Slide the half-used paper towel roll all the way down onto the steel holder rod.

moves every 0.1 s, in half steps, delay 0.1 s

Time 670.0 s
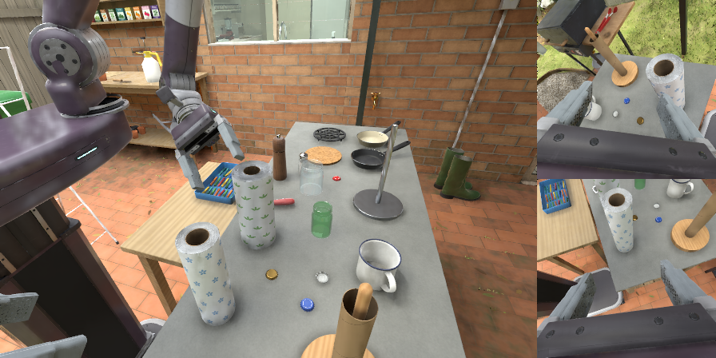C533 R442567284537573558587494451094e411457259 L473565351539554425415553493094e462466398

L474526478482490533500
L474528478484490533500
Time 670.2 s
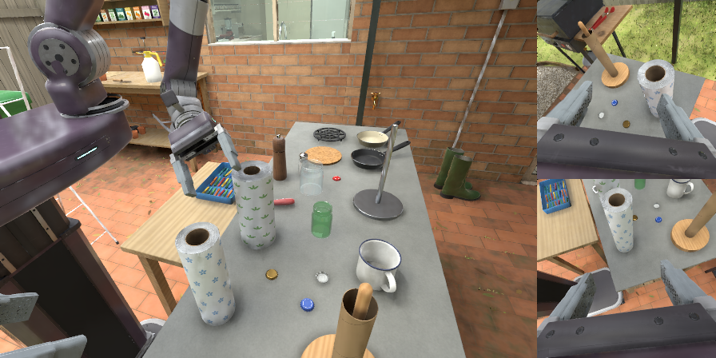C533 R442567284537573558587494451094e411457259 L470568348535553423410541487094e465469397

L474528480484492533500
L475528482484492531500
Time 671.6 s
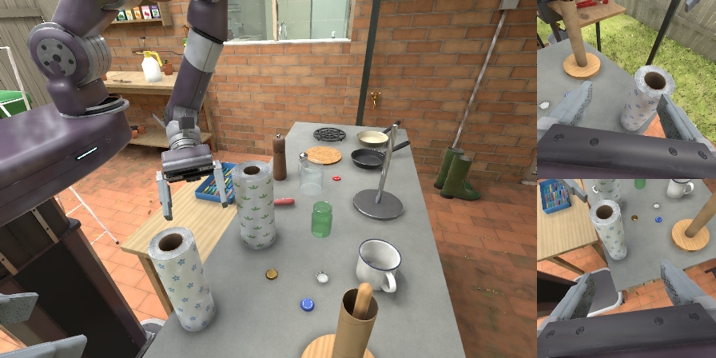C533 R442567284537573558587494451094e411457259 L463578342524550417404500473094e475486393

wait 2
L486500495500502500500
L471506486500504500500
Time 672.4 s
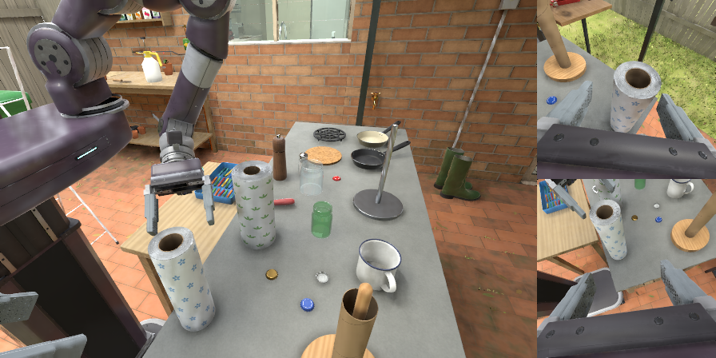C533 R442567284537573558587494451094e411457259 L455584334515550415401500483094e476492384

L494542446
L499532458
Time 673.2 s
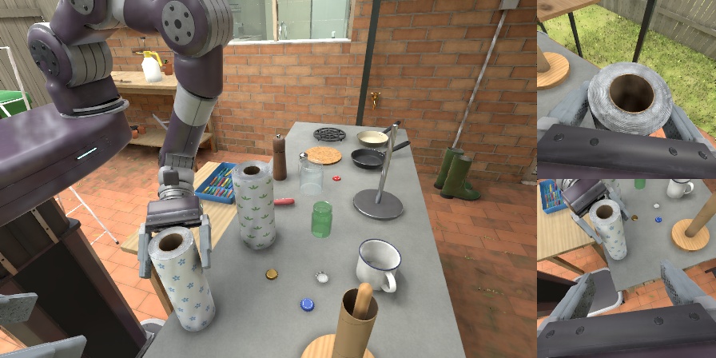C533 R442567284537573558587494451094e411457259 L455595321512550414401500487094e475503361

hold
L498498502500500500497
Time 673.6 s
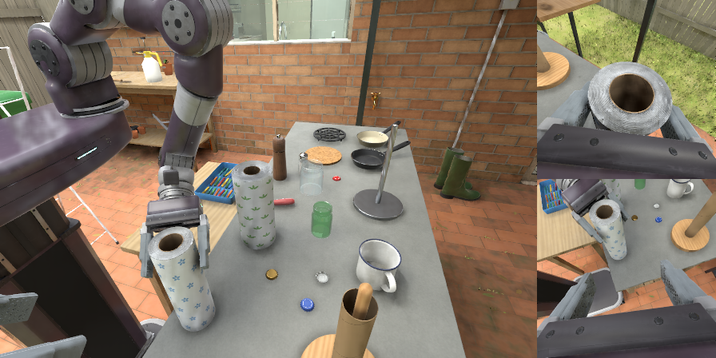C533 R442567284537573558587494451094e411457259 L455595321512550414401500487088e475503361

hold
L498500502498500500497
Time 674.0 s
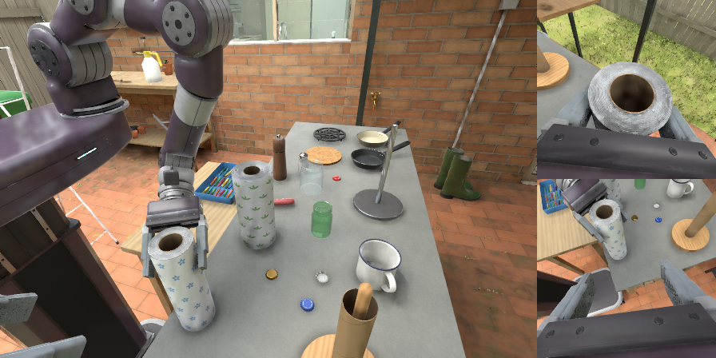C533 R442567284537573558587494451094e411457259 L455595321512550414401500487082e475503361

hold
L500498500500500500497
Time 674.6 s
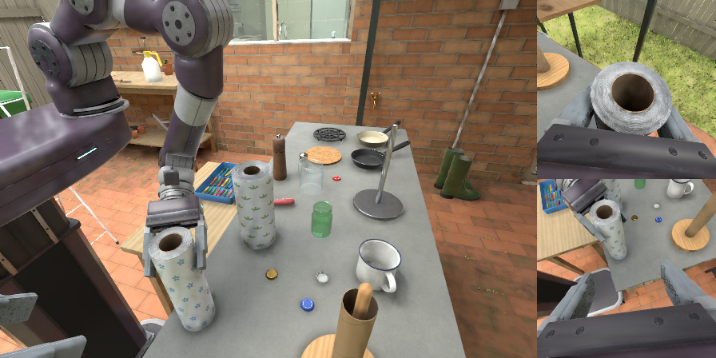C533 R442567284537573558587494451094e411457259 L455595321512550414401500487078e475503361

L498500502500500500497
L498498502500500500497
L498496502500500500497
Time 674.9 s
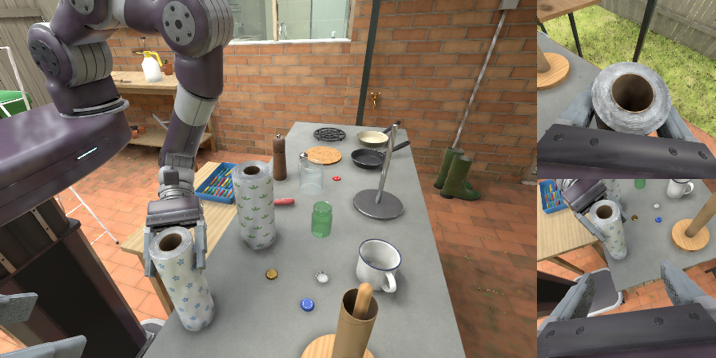C533 R442567284537573558587494451094e411457259 L455595321512550414401500487076e475503362

L500484502500500500497
L502466502500500500497
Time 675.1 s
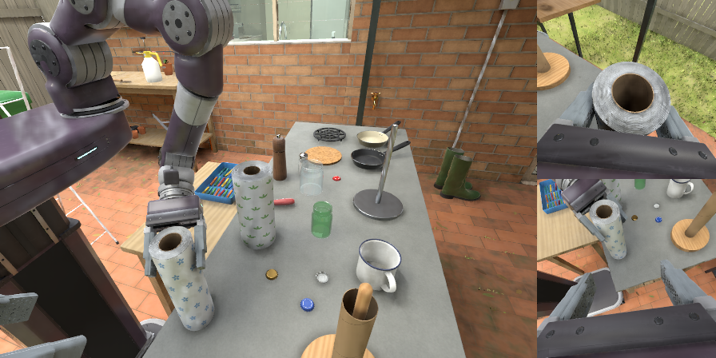C533 R442567284537573558587494451094e411457259 L455594321512550414401500487075e475503362

L510440505500500500497
L521418510500500500497
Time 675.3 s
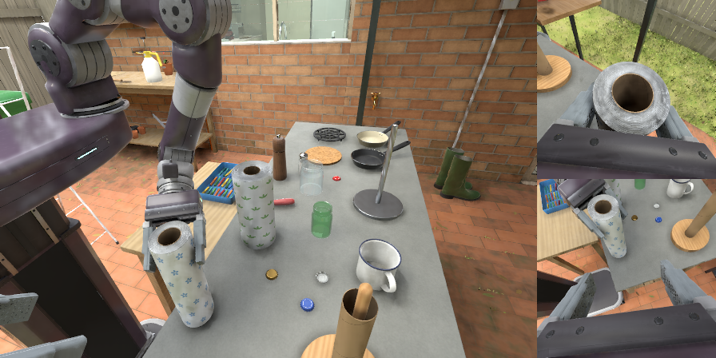C533 R442567284537573558587494451094e411457259 L456588321512550414401500486074e474495363

L537408515500500496500
L553406518500500494497
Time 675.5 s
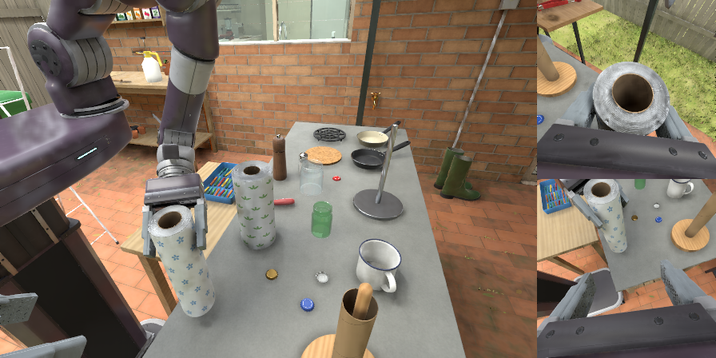C533 R442567284537573558587494451094e411457259 L459581322512551415401500486074e473489365

L570410521499496490500
L580418522501492486497
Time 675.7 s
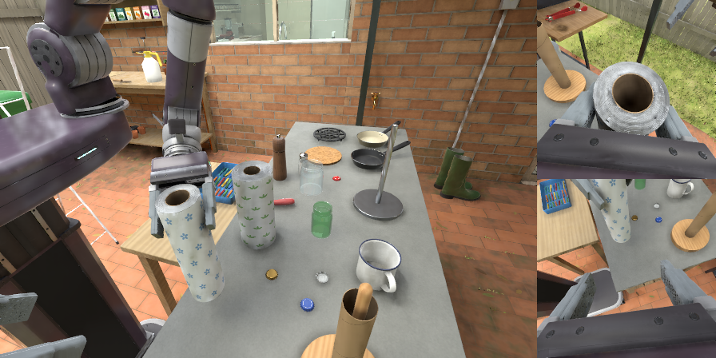C533 R442567284537573558587494451094e411457259 L465571324514550415401503486074e470477370

L584424528503488482500
L589428534505484480497
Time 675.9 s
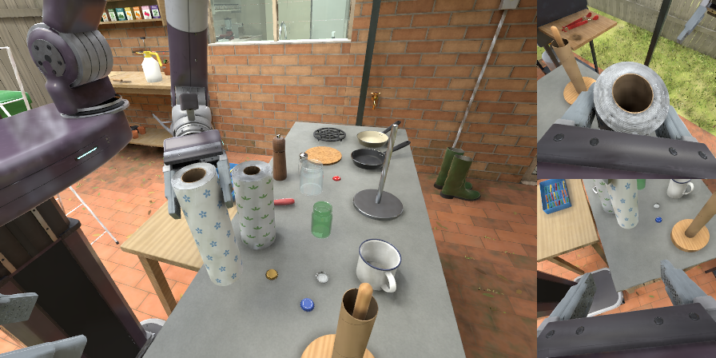C533 R442567284537573558587494451094e411457259 L474563327520550416402508482073e466467375

L591432541507478479500
L592436547509472479497
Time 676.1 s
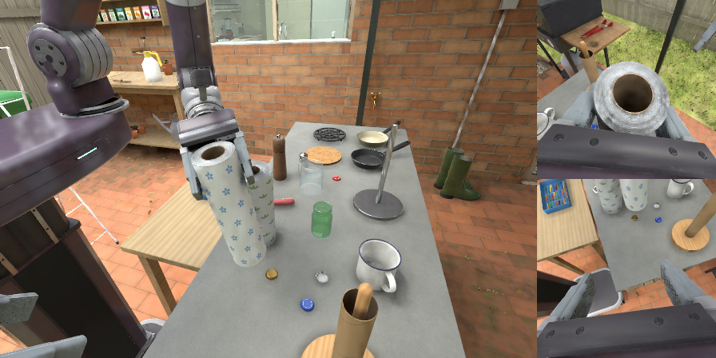C533 R442567284537573558587494451094e411457259 L483556330528550418404516476073e461460378

L590442550509468481500
L588448548509464483500
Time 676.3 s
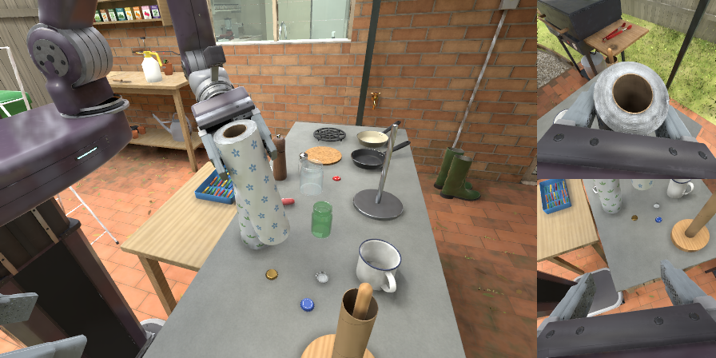C533 R442567284537573558587494451094e411457259 L493550335540550424409524467072e457454381

L582454548509462487497
L578456548507462491500
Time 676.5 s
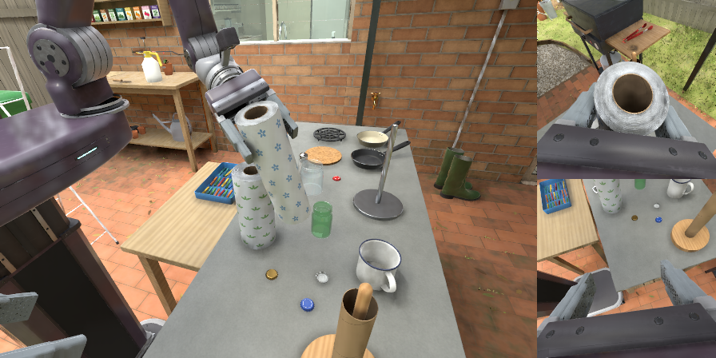C533 R442567284537573558587494451094e411457259 L502545340552550431415530457072e453451382

L574462549506460494500
L570464549504460496500
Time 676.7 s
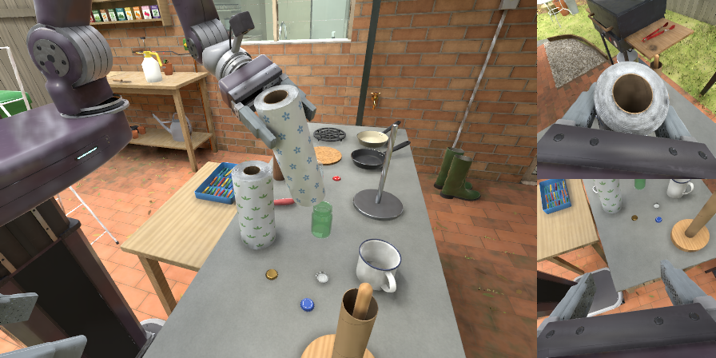C533 R442567284537573558587494451094e411457259 L511541345562550440422533446072e449448383

L564468547500460498500
L562472546498460500497
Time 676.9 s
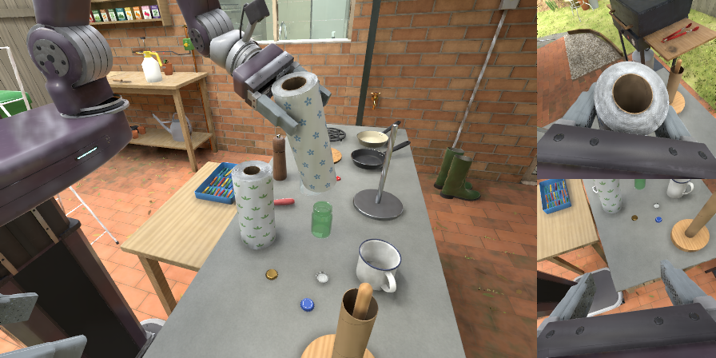C533 R442567284537573558587494451094e411457259 L520537352572550452433534434072e446446382

L558474546496460502500
L556474546494460502500
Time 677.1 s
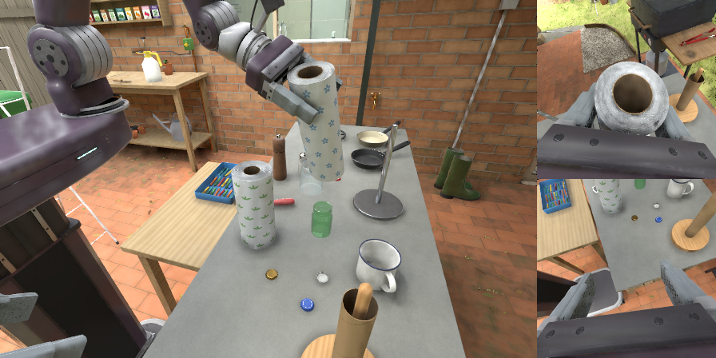C533 R442567284537573558587494451094e411457259 L525535355577550460440533427072e446446382

L554476546494460502500
L554480546492460503500
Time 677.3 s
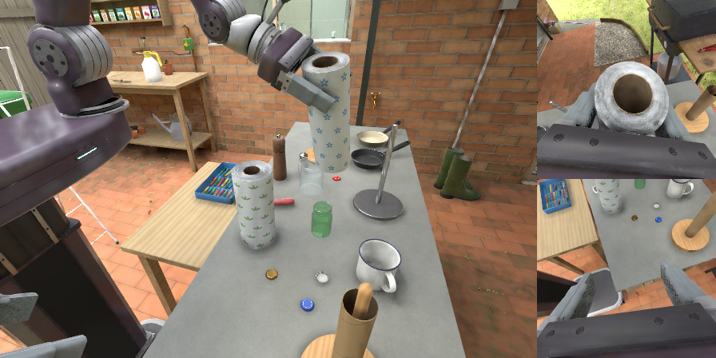C533 R442567284537573558587494451094e411457259 L530532360581550470451530418072e446445382

L552480546490460501500
L550482546490460501500
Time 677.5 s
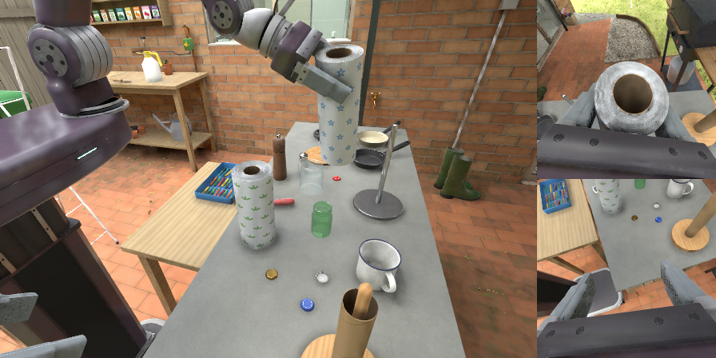C533 R442567284537573558587494451094e411457259 L536530365584550480463527411072e446445381

L550482546490460501500
L550484548488462501500
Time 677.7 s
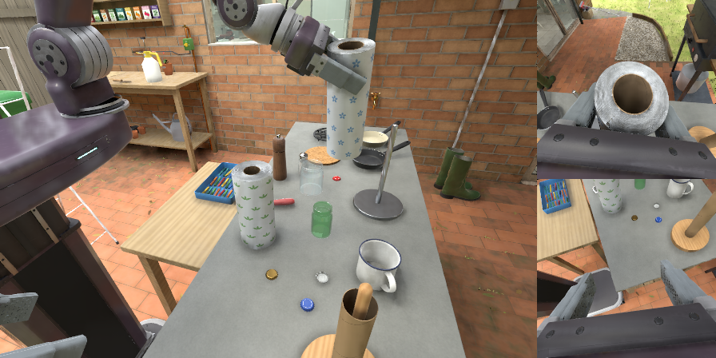C533 R442567284537573558587494451094e411457259 L542528369586550490475524406072e447446381

L552484550488462501500
L554486554486462499500
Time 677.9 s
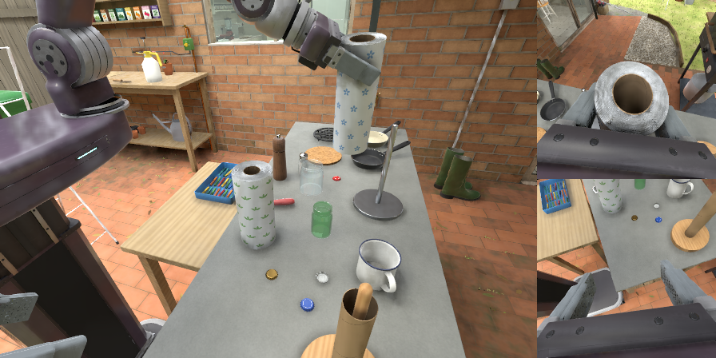C533 R442567284537573558587494451094e411457259 L547527374586550499488519403072e449447381

L554486556486462497500
L557486560486462497500
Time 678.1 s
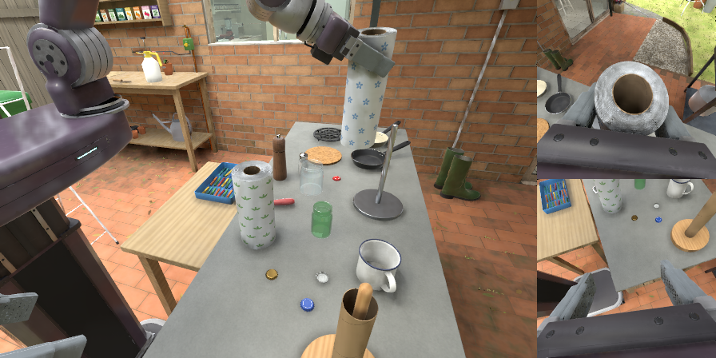C533 R442567284537573558587494451094e411457259 L554525380586550508501514401072e452449381

L565488567486462497500
L572490573486466497500
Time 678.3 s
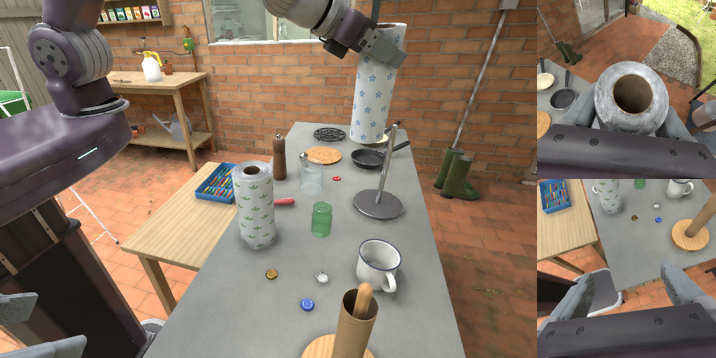C533 R442567284537573558587494451094e411457259 L560524386585550517515509401072e456451381

L576492577488470497500
L576492577492478497500
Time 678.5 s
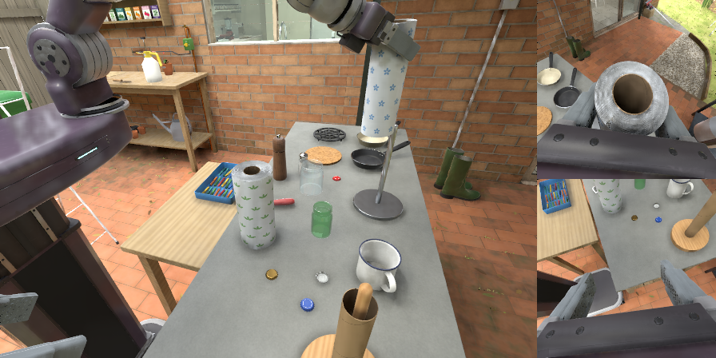C533 R442567284537573558587494451094e411457259 L569522394583550524526503404072e461455382

L571496571496486498500
L563498562
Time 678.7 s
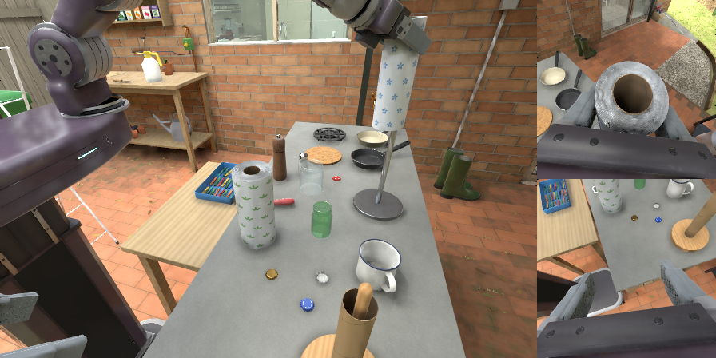C533 R442567284537573558587494451094e411457259 L577522402581550529533500406072e466460385

L547500545
L532500530
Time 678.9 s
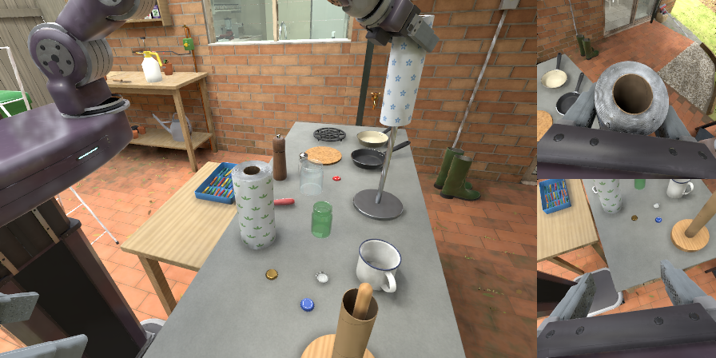C533 R442567284537573558587494451094e411457259 L584522408581550530535500406072e471466387

L515498513
hold
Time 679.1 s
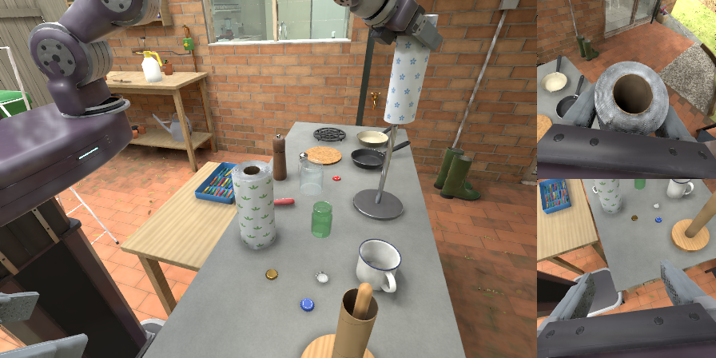C533 R442567284537573558587494451094e411457259 L587522410581550530535500406072e474469389

L498500498500500500500
hold
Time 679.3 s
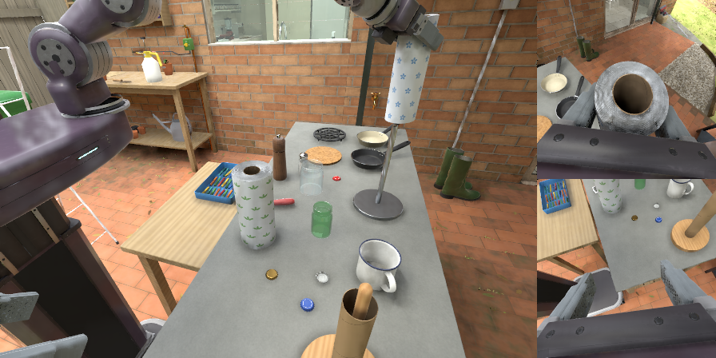C533 R442567284537573558587494451094e411457259 L587522410581550530535500406072e474470389

hold
L492506505
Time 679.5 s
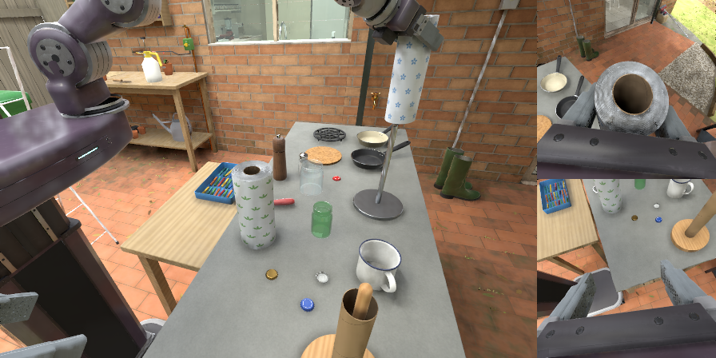C533 R442567284537573558587494451094e411457259 L587522410581550530535500406072e474470389

L487512509
L489518509
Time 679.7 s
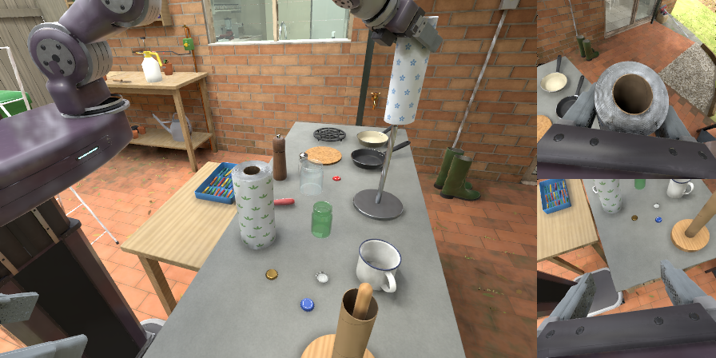C533 R442567284537573558587494451094e411457259 L586524411581550530535500406072e474470390

L492522503
L496526500
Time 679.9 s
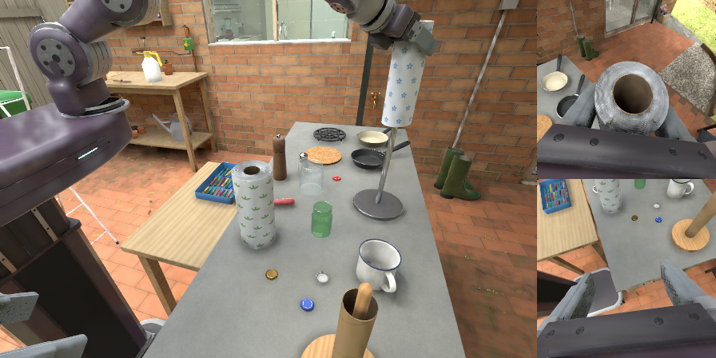C533 R442567284537573558587494451094e411457259 L586525412581550530534500406072e474470390

L498530498
L498542500
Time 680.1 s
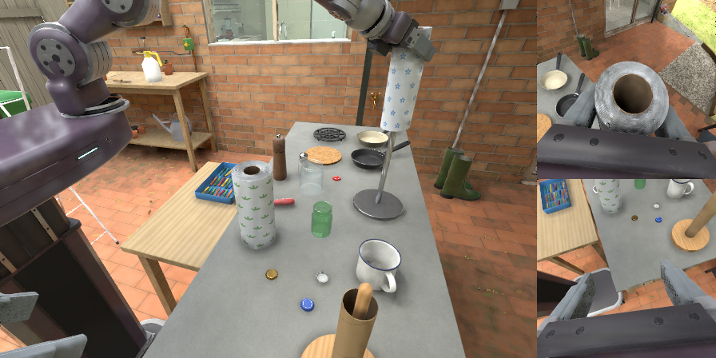C533 R442567284537573558587494451094e411457259 L586528412581550530535500406072e475471390

L498556500500500498500
L498576502
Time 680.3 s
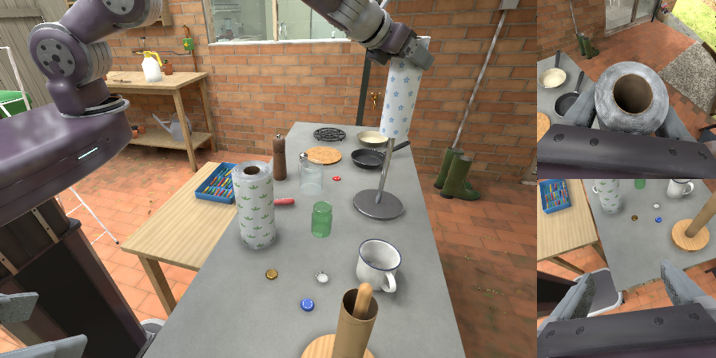C533 R442567284537573558587494451094e411457259 L586534411581550530535500406072e476473390

L500594502
L502606500
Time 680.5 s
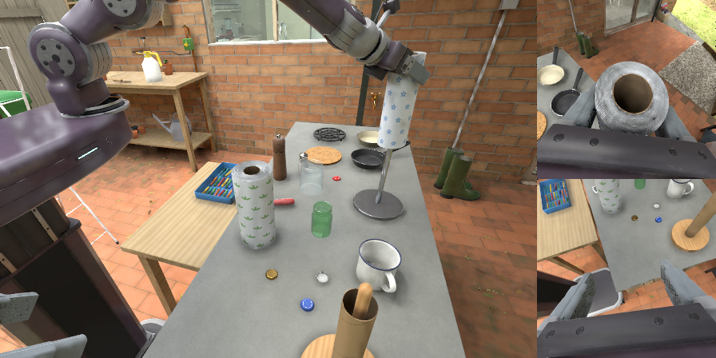C533 R442567284537573558587494451094e411457259 L586543412581550530535500406072e478477390

L502608500
L502608500
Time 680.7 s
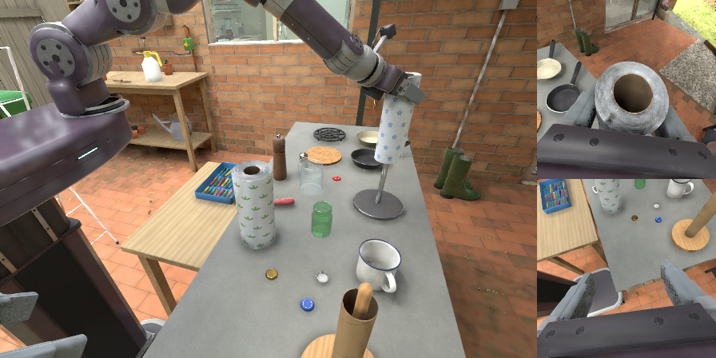C533 R442567284537573558587494451094e411457259 L587555412581551530535500406072e481485391

L502608500
Re500500500 L502604500e520588501
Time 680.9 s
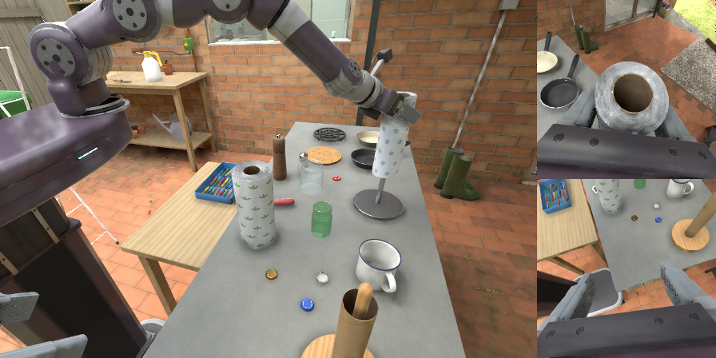C533 R442567284537573558587494451094e411457259 L587566412581551530535500406072e484494391

L500600500
L498582500
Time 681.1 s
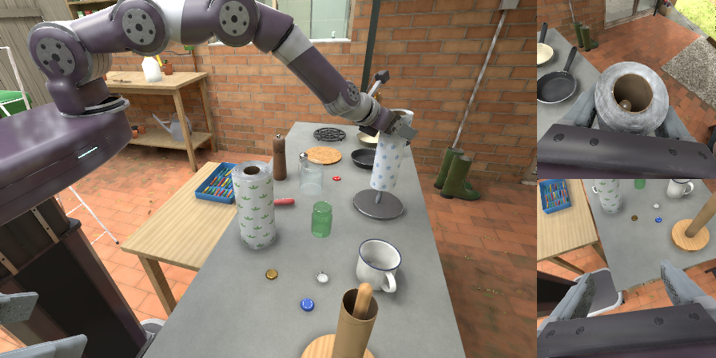C533 R442567284537573558587494451094e411457260 L588578412581551530535500406072e486503391

L496562500
L496540500
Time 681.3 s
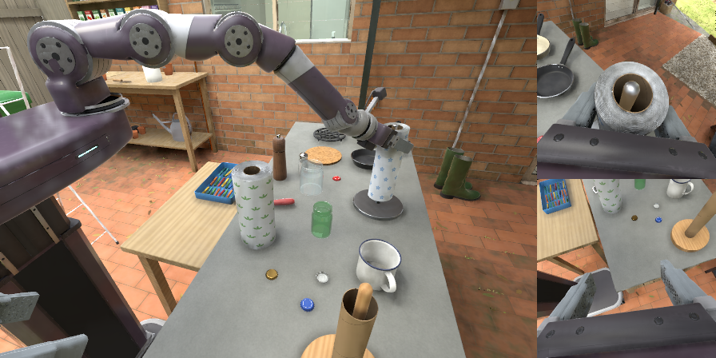C533 R442567284537573558587494451094e411457259 L588586412581551530535500406072e487512391

L496526500
hold
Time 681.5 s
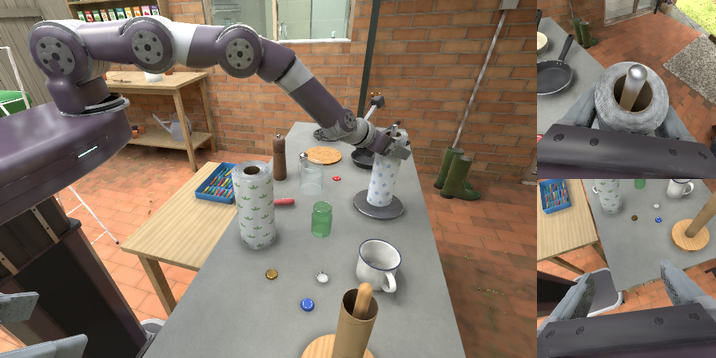C533 R442567284537573558587494451094e411457259 L588590412581551530535500406072e487517391

L498500500
hold
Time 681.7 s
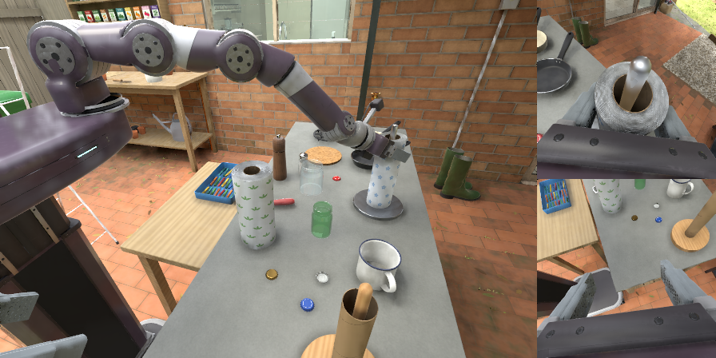C533 R442567284537573558587494451094e411457259 L588591412581551530535500406072e486519391

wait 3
L496496498500500500497
hold
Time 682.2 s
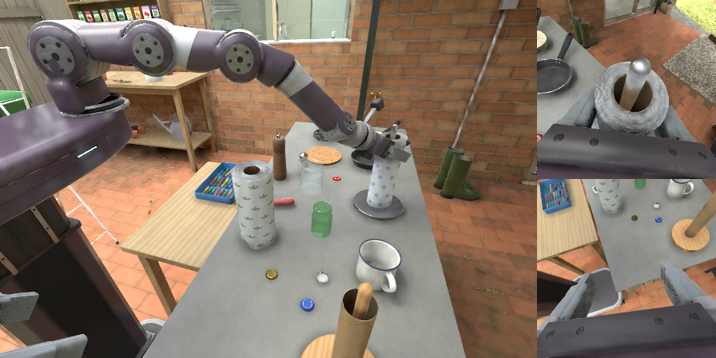C533 R442567284537573558587494451094e411457259 L588591412581551530535500406072e486519391

hold
L496496500
hold
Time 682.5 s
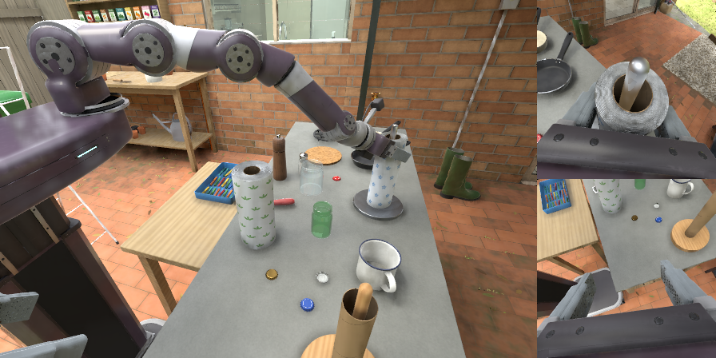C533 R442567284537573558587494451094e411457259 L588591412581551530535500406071e486519391

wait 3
L496496500500500500523
hold
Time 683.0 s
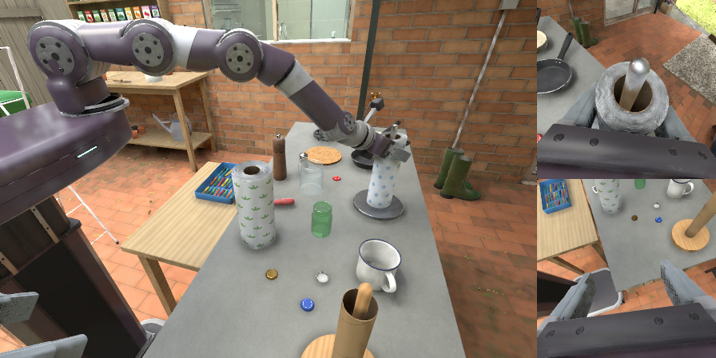C533 R442567284537573558587494451094e411457260 L588591412581551530535500406071e486519391

hold
hold
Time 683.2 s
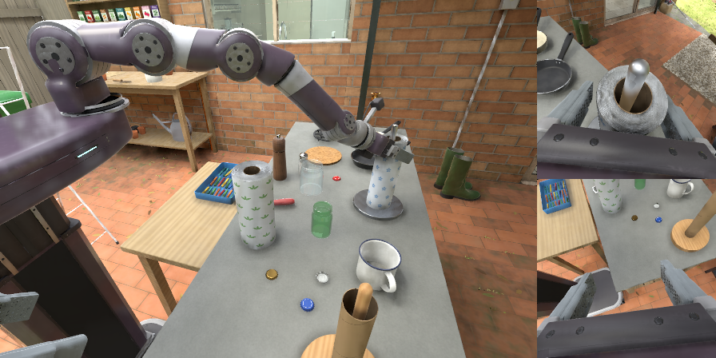C533 R442567284537573558587494451094e411457259 L588591412581551530535500406094e486519391

L490494497
L479486493
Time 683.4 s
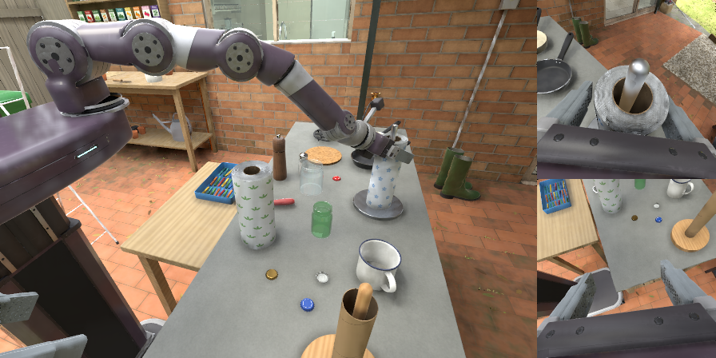C533 R442567284537573558587494451094e411457259 L588591412581551530535500406094e486519391

L465472487
L448458480
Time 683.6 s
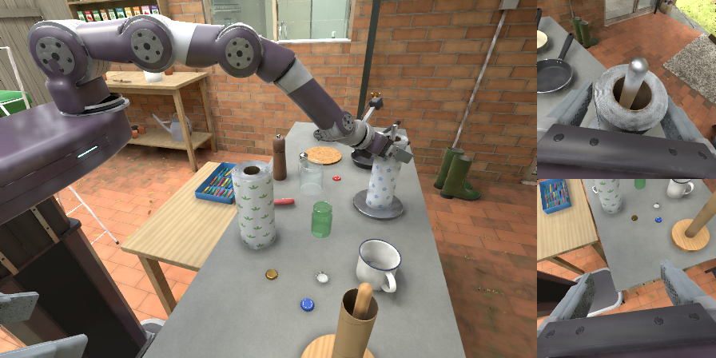C533 R442567284537573558587494451094e411457259 L585589411581551530535500406094e486512390

L434446477
L428438475500500500500
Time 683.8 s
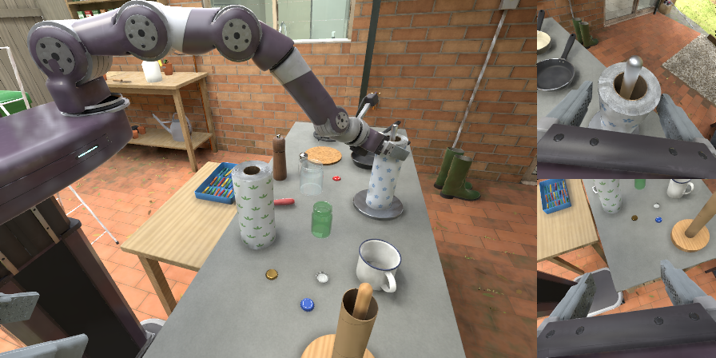C533 R442567284537573558587494451094e411457259 L579585409581550530535500406094e485501389

L430434475
L436436477
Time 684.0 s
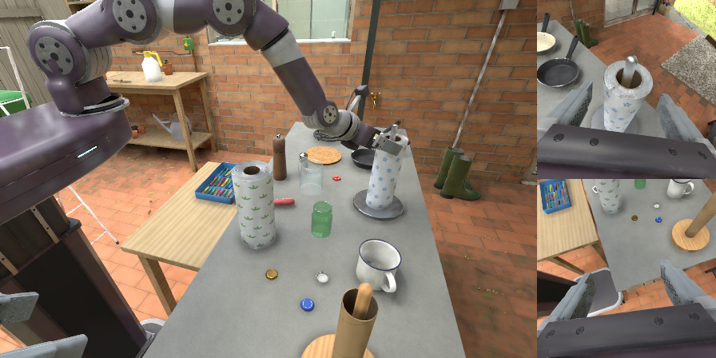C533 R442567284537573558587494451094e411457259 L573580407581550530535500406094e484496388

L449446484
L465460489
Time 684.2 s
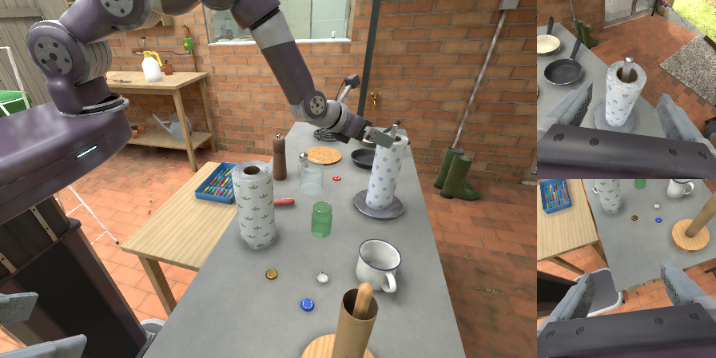C533 R442567284537573558587494451094e411457259 L567573404581550530534500406094e481487386

L479476493
hold
